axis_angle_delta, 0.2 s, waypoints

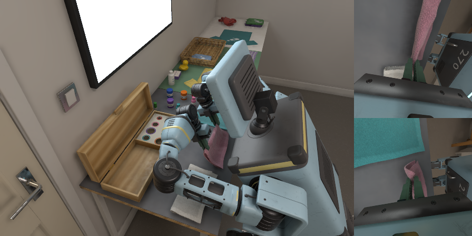R 353 -234 86, -47 0 -88, -88 0 47, 7. L 359 -47 85, -47 -1 -88, -88 -1 47, 5. Base. Camera 207 698 899, 28 -71 -64, -93 -36 -2

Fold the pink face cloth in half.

right position: 1.4 -0.1 -1.1; rotation: 0.08 -1.00 -0.01 0.9
left position: 1.4 0.0 -1.1; rotation: 0.22 -0.98 0.00 1.1; gripper: 0.7
